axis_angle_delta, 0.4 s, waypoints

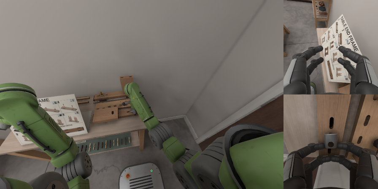R 526 -41 891, 0 -7 -100, 99 10 0, 25, tips 18 -19 131, 18 21 130, -18 6 130, -18 -6 130. L 392 461 1190, 29 67 -68, 95 -24 18, 40, tips 19 28 147, 18 -28 146, -18 -28 147, -18 28 147. Base. Camera 110 -12 1562, 65 -11 -75, -17 -98 0

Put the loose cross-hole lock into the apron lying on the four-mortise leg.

right position: 0.0 0.0 1.2; rotation: -0.48 -0.16 -0.86 0.7; gripper: 0.7; thumb: 0.0 0.6 -0.2; index: 0.0 -0.9 -0.3; middle: 0.0 -0.8 -0.4; ring: 0.0 0.8 -0.4
left position: 0.0 0.0 0.0; thumb: 0.0 0.0 0.0; index: 0.0 0.0 0.0; middle: 0.0 0.0 0.0; ring: 0.0 0.0 0.0
base: 0.0 0.0 0.0
